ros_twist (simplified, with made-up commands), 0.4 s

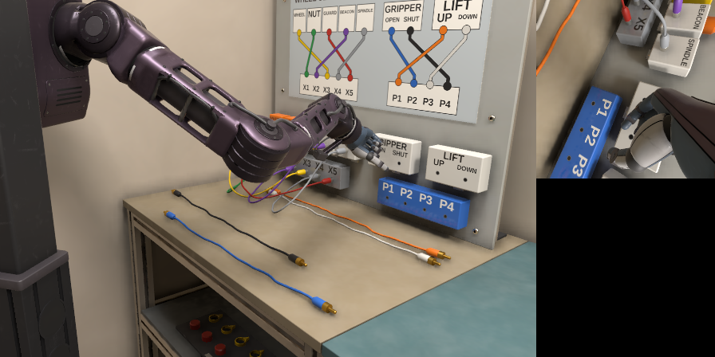R 398 -615 145, 5 -80 -60, 97 17 -15, 17, tips 13 19 104, 12 60 105, 5 37 62, -8 34 55, -18 33 50. Base. Camera -652 -627 408, 93 25 -28, 26 -97 1

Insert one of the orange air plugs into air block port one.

twist: {linear: {x: -0.174, y: -0.158, z: -0.108}, angular: {x: 0.04, y: -0.23, z: -0.95}}
gripper: {position: 0.016}
thumb: {thumb_x: 0.000, thumb_y: 0.000, thumb_z: 0.000}
index: {index_x: 0.000, index_y: 0.000, index_z: 0.000}
middle: {middle_x: 0.000, middle_y: 0.000, middle_z: 0.000}
ring: {ring_x: 0.000, ring_y: 0.000, ring_z: 0.000}
little: {little_x: 0.000, little_y: 0.000, little_z: 0.000}
cmd_vel: {linear: {x: 0.000, y: 0.000}, angular: {z: 0.000}}
